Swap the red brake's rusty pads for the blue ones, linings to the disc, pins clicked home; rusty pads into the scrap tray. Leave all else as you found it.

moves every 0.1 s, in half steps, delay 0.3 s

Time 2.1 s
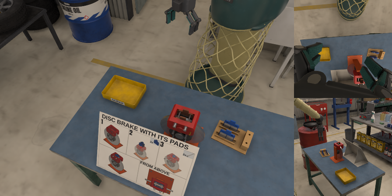C554 R530638444500600499571500430112e554511539

hold
B505500504
B517500516
B532501529
R497506490 B543502539
B548502543
B546502540
B536501532
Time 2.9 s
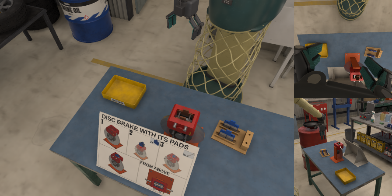C554 R532638427500600499577499436112e547511523

B521500518
R499496507
hold
hold
R501502497
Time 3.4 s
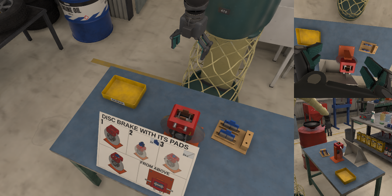C554 R534638405500600500582500443112e541511503

hold
hold
hold
hold
hold
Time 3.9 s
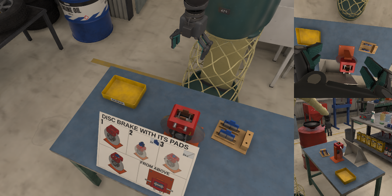C554 R535638405500600499582500443112e541511503

R499504489500486500461
R497508481500470500500
R492514470500452500500
R491520460500440500500
R491522455500434500500
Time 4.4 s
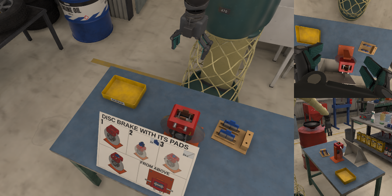C554 R535639404500600499588500452091e538512502

R491520455500430500500
R492520457499430498500
R491520455499432498500
R491522455500432500500
R493520454500432500500e441552467
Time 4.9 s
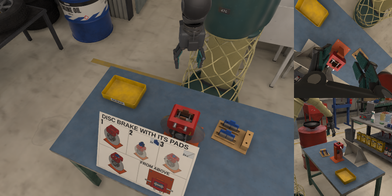C554 R532644392500600500599500512073e521522493

R494520456498432501500
R492520457497432499500
R492522457499430498500
R491522455500430500500
R491522455498432501500
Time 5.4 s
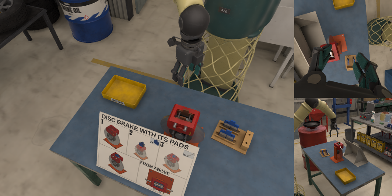C554 R530650380500600500572500570073e507536484

R491520455498432501500
R492518457500432500500e469560469
R492520457499432498500
R491522455499430498500
R493522454498430501500
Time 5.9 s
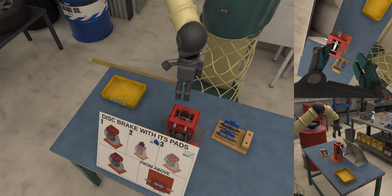C554 R527655370500600500521500598073e500548476

R494520456498432501500
R494520456500432500500
R491522455500430500500e490558471
R492522457497432499500e490558471
R490520458497434499500e495552473
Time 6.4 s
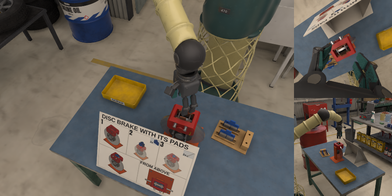C554 R525660357500600501458499591073e494564468

R492518462498438501500e502546472
R495514469500450500500
R498512479500464500500
R499506489498482501500
hold
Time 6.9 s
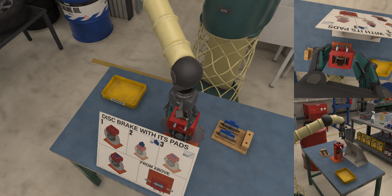C554 R522666345500600501412500547073e494580458

hold
R500498500
R499500498500500500500
hold
R504506500495500503460
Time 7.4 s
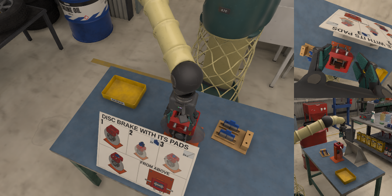C554 R522667344500600500408500539073e494582457

R512520501483500506460
R518534500472500512460
R522546500463500516467
R524552499465500515500e504470513
R520550495472500512500e508486503
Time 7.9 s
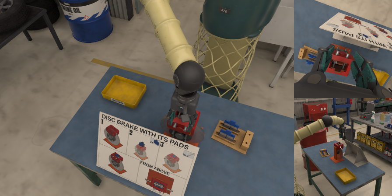C554 R524671344495599489408500539035e493578460

R509546491483500506500
R499540489
R496528493
hold
R502502499500500500474
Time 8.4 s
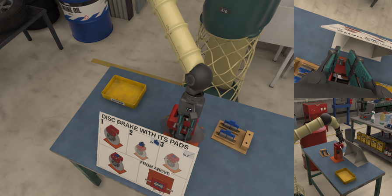C554 R527684342486594469408500539026e495576459

hold
hold
hold
hold
hold
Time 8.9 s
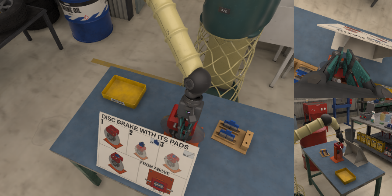C554 R527685342486594469408500539011e495577459

R495498485
R487498471
R482498460
R482500460
R488500472
R493500486
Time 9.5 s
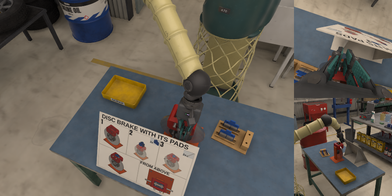C554 R526685339487594470408500539011e496579458

hold
hold
R496500493496500502511
hold
hold
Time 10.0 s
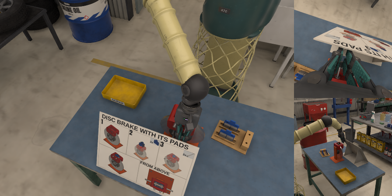C554 R524685335487594470408500539011e497582455

hold
R502498504
R505504515
R511510526e489494510
R513510531e490490512
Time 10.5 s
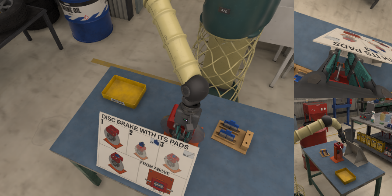C554 R524685334486594468408500539022e497581455

R513510530
R509506518
hold
hold
R500500500502500499478
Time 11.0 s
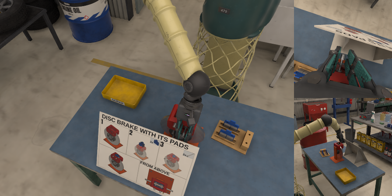C554 R527688341486594468408500539022e495579458

hold
hold
hold
hold
hold
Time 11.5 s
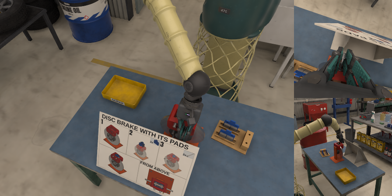C554 R527688341487594469408500539011e495579458

R494500483
R487500469
R482500460
R482500460
R490500476
hold
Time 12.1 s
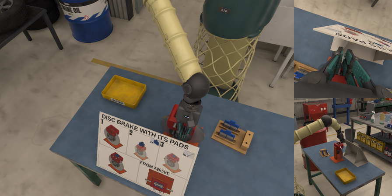C554 R525688336487594469408500539011e496582456

hold
hold
R500502500500500500515
hold
hold
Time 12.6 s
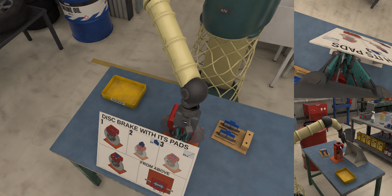C554 R524688333487594469408500539011e497583454

hold
R501496502
R504478507e494488510
R504460513e491476518
R502456521e490470521
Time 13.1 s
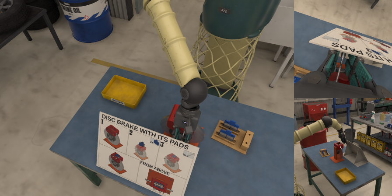C554 R523688333487594469408500539026e497583454

R496462529e486468525
R484480544e473468536
R470494555e463472543
R468510547
R476520528
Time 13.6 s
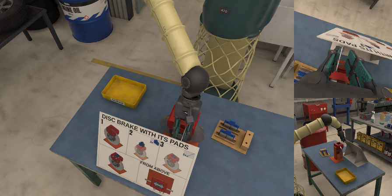C554 R524679338486594468408500539026e495577459

R489532505
R495534494
R496520493
hold
hold
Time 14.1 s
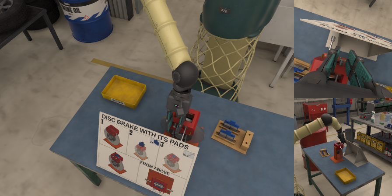C554 R517685346487594469408500539026e489576464

R503500501500500500474
hold
hold
hold
hold
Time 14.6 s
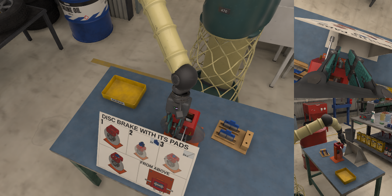C554 R517685346487594469408500539012e489576464

hold
R495498485
R487498471
R482498460e504526485
R482500460e504526485
R487500471
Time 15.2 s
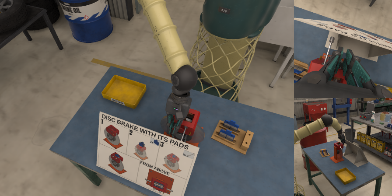C554 R517685345487594470408500539011e489577464

hold
hold
hold
R497500495498502501511
hold
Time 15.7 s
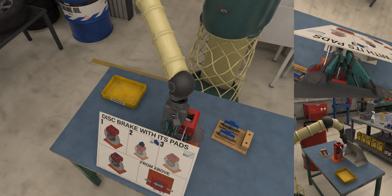C554 R514685339487594470408500539011e490581461

R499500498498500501500
R500498500
R504500507
R510506520
R513510530
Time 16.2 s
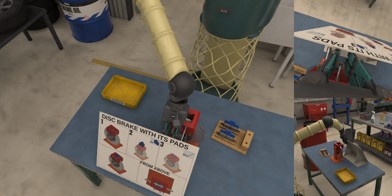C554 R514685338486594469408500540022e490581461

R513512531
R510508524
hold
hold
R502500499
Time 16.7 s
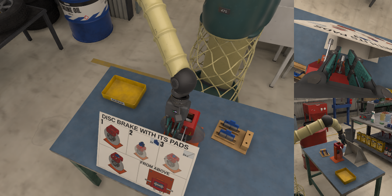C554 R516688345486594469408500540022e489578463

hold
R501500502500500500478
hold
hold
hold
hold
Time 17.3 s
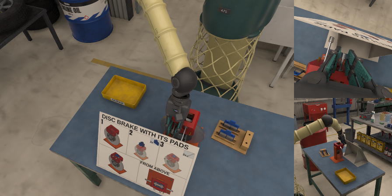C554 R517688345486594469408500540020e489578463

hold
R494500483
R488500468e502524486
R484498459e501528484
R482500460
R489502479
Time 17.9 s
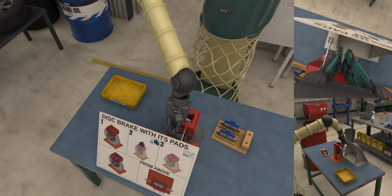C554 R516688343486594469408500539011e489580462

R497498495
hold
hold
R500500500500500500513
hold
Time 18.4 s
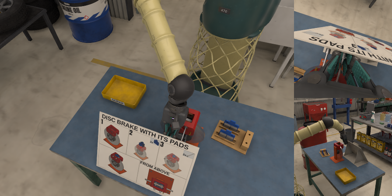C554 R513688338486594469408500540011e490583460

hold
hold
R500496500
R504476507
R508452516
R512436523502506499500
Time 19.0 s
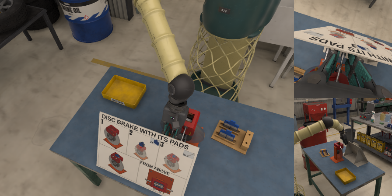C554 R513688338486594469408500540024e490583460

R513438527504514498500e504458521
R518456527505528497500
R519478529509544496500
R522492531512558492500
R522498531511564490500e531484487
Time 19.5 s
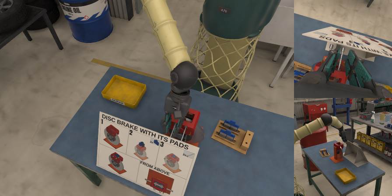C554 R515676342485594470410500544024e490574464

R523502533510568488500e527492487
R523502533509568487500e521492489
R525500532509568487500e517490494
R525500532506566486500e513488498
R523502533504566485500e504490504
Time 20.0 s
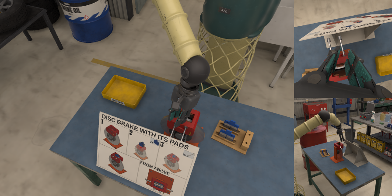C554 R521673351482598489450501586024e499567462

R522502531502566486500e500488509
R522502529500564487500e496486511
R522504527500560487500
R518514522499546489500
R512526514498530492500
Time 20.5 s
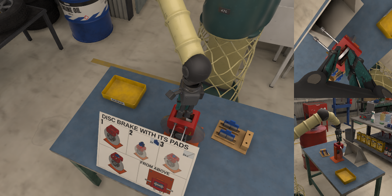C554 R528674360493600500509501600024e500563463

R505534506498514496500
R501536502
R500524500
R500508500500500500476
hold
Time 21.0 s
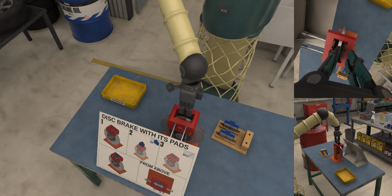C554 R531680364500600500539500592024e500563463

hold
hold
hold
hold
R500474500
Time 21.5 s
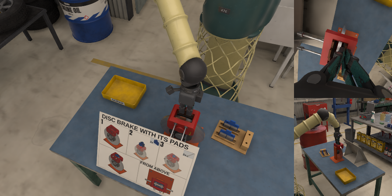C554 R531682364500600500539500592005e500564463

R500448500
R501430502
R501428502e499474521
R498424501e498472523
R492428506500502500500e496470527
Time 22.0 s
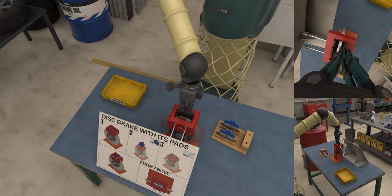C554 R531673364500600499539500592005e500559466

R470440524496504502500
R446460547491504504500
R421484569487506506500
R406504581484508508500e450460592
R404518584482508509500
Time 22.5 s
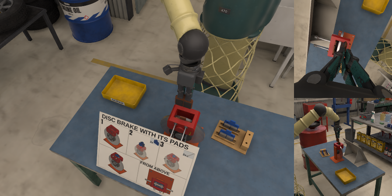C554 R525656369498600496541504591005e497550477

R406528585482508509500
R411540585483510511500e478468576
R415548585481512512500e491468563
R419556583480510514500e511464544
R425560578482510513500
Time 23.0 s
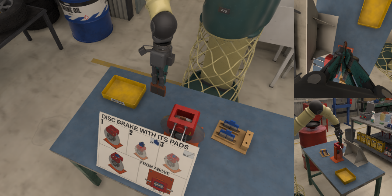C554 R499662391489597480547523585005e486540501

R442550563486508512500
R456536547489508510500
R463530538491506509500e556474470
R465530538491506509500e520494486
R462532541491506509500e451524527
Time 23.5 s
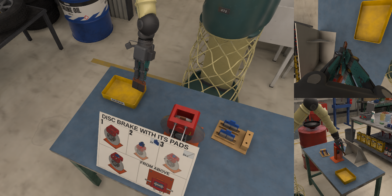C554 R481676410478591466551540576005e494531505

R459534543490506507500e403546557
R454534543487506506500
R457534544488506508500
R454540550487506511500
R447548560486508512500
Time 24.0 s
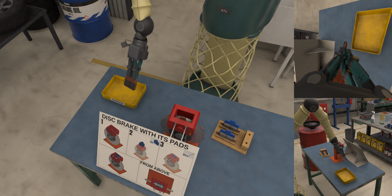C554 R470686421470586460552550569005e481538513

R437556570484508513500
R428560574483510515500
R436554568485508514500
R454540552487506511500
R474522533493504508500
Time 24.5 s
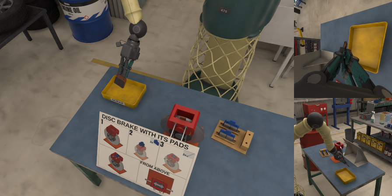C554 R457698436459578452551563559005e459556531

R491508513
hold
hold
hold
hold
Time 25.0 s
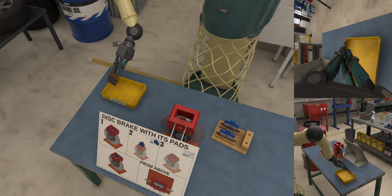C554 R448705445452571449548570552005e446573547

R500522500498500501500
R502548499
R503566501
R503574501
R506570499e472584503
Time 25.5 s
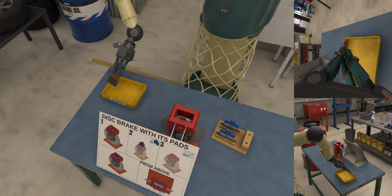C554 R448710445452571448548571552005e445578546

R506558499e464610545
R502548504e466618571
R498536505e476608572
R499520503e488570548
Re496530524
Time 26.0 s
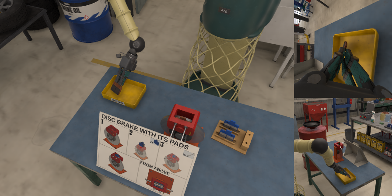C554 R449726445451571449548571552005e439596546

R504498498500500500500
hold
R500498500
R500498500500500500528
hold
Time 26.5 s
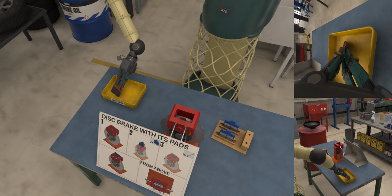C554 R448730445452571448548571552005e435611556

hold
hold
R504498503
R514482515
R529462526
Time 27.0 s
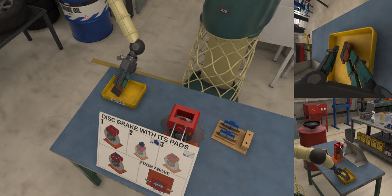C554 R448730445452571448548571552034e435611556

R544450525502500499500
R557452516504498496500
R580464486508498494500
R600476459513496489500
R613486439516496487500
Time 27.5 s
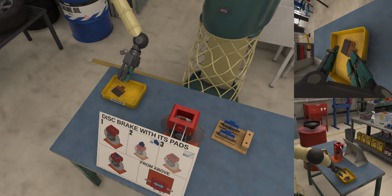C554 R455722450453571449549570552034e436608561

R617486435516496487500e522462361
R618488436515494486500e529468367
R614486438515494486528e538468371
R614486436515496486500e545468375
R615488435518496487500e549474379
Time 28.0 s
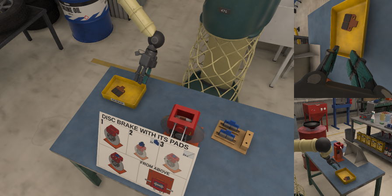C554 R486716436463582457553557563034e441596530

R614486434518494487500e553478386
R613486436515494486500e556480393
R613486436515494486500e559486399
R614486438516494487500e562492404
R614486438516494487500e562498410
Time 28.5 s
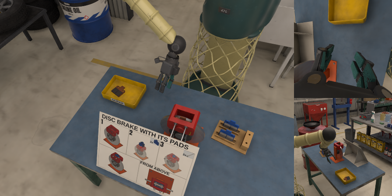C554 R517713419475592469556540572062e455589497

R613486436515496486500e562506415
R610488434515496486500e565514416
R608490430514496488500e563520421
R604492426514494488500e568532421
R598494419514494488500e568536426
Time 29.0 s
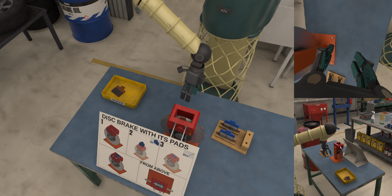C554 R547709402487598483557521580062e473589472

R591500410513496489500e572544426
R584504404510498493500e576550428
R573508401508498494500e575550436
R562510402506498495500e572550444
R544510418504498496500e561544456
